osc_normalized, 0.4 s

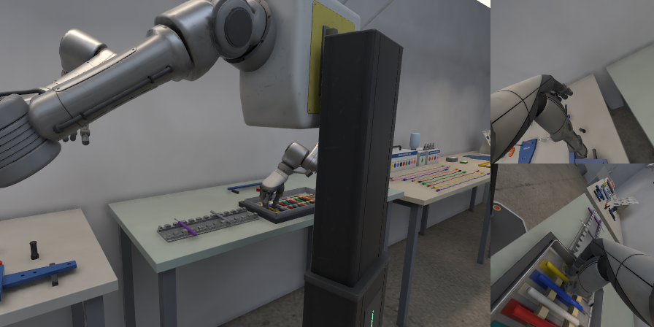R 305 -274 879, 24 -16 -96, 25 96 -10, 6, tips 16 34 135, 17 66 136, 7 47 75, -10 44 67. L 501 336 1175, 0 0 -100, -100 0 0, 104, tips 9 10 133, 25 -112 135, 6 -113 135, -11 -113 131. Base. Camera -341 658 1261, 63 -75 -18, -77 -64 2

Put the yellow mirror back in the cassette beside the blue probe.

[0.001, 0.006, 0.011, 0.000, 0.000, 0.000, 0.93, 0.000, 0.008, 0.003, 0.000, 0.000, 0.000, 0.000, 0.000, 0.000, 0.000, 0.000, 0.000, 0.000, 0.000, 0.000, 0.000, 0.000, 0.000, -1.00, 0.000, 0.000, 0.000, 0.000, 0.000, 0.000, 0.000, 0.000, 0.000, 0.000, 0.000, 0.000, 0.000, 0.000, 0.000]
